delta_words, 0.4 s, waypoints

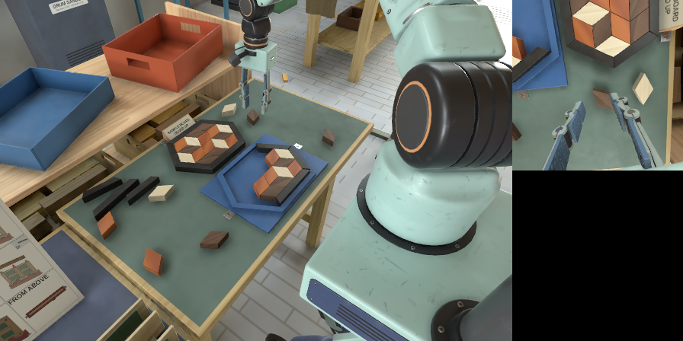R -2 564 838, -1 100 -2, -89 0 47, 49. Base. Camera 1343, 0 71 70, 100 0 0

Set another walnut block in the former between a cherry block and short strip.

R left 4 away 15 tipaway 1 ccw 1
